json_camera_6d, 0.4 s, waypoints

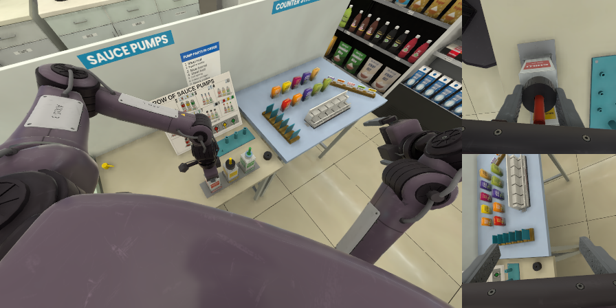R 411 -32 466, 20 -15 97, 44 90 5, 110. L -85 88 714, 0 50 87, -33 -82 47, 43. Base. Camera 1580, 0 -50 -87
{"right": {"position": [0.411, -0.032, 0.466], "rotation": [0.875, -0.419, -0.243, 0.442, 0.896, 0.046], "gripper": 0.110}, "left": {"position": [-0.085, 0.088, 0.714], "rotation": [-0.944, 0.287, -0.162, -0.330, -0.818, 0.472], "gripper": 0.043}, "base": [0.000, 0.000, 0.000]}

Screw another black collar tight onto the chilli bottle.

{"right": {"position": [0.412, -0.032, 0.466], "rotation": [0.875, -0.419, -0.243, 0.442, 0.896, 0.047], "gripper": 0.110}, "left": {"position": [-0.085, 0.088, 0.715], "rotation": [-0.869, -0.427, 0.250, 0.495, -0.753, 0.435], "gripper": 0.037}, "base": [0.000, 0.000, 0.000]}
